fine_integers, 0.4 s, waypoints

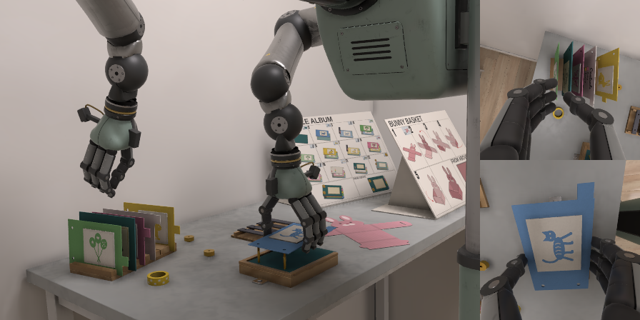R 307 -22 69, 1 -7 -100, -100 5 -1, 97, tips 0 -61 145, 23 53 146, 0 53 146, -23 53 146. L 578 214 196, 38 -2 -93, 13 -99 7, 9, tips 0 14 145, 23 -13 147, 0 -13 147, -23 -13 147. Base. Camera -289 830 376, 64 -76 -14, -77 -64 -4
30696,-2219,6919,21327,-22470,872,9661,0,-6144,14479,2303,5291,14629,0,5287,14649,-2303,5286,14647,57763,21361,19563,30330,2169,5899,921,0,1423,14490,2303,-1272,14669,0,-1267,14662,-2303,-1262,14664,0,0,0

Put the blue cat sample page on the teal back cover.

30786,-2247,6756,21353,-22503,971,8193,0,-4978,14557,2303,4731,14674,0,4765,14717,-2303,4770,14717,57765,21348,19565,30333,2169,5899,925,0,1471,14488,2303,-1205,14675,0,-1200,14668,-2303,-1193,14669,7,3,1
